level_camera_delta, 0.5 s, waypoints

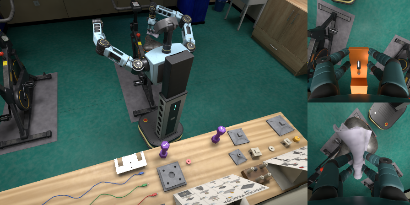R 21 924 1597, 0 100 0, -38 0 -92, 6, tips 17 -12 130, 19 11 130, -19 9 131, -19 -13 131. L -420 983 1407, 1 100 0, -78 1 -63, 38, tips 19 27 130, 19 -27 131, -19 -27 131, -19 28 131. Base. Camera 1206, 3 78 62, 100 -4 0

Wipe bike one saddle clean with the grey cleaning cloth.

R500499499500501500494t502523487i500466478m500466477r500534478 L500498499501500500485t500482495i500533486m500533486r500465485 B503496463
